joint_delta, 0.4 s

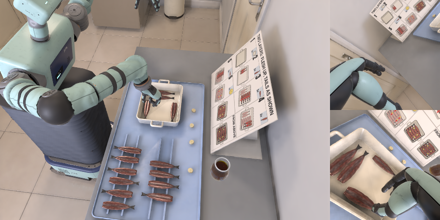R joints 125 56 -98 103 -110 84 -129, 541 -93 70, -31 1 -95, 95 -6 -31, 17, tips 12 19 105, 12 60 105, 5 37 60. L joints 91 112 -38 126 131 -97 75, 434 323 225, 0 0 -100, -100 0 0, 81, tips 13 10 103, 18 -89 104, 3 -90 105. Torso joints 140. Base. Camera 725 -654 827, -12 58 -81, 98 20 0

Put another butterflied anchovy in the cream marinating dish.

R531550455579411584740501t501500500i500500500m500500502 B500500500
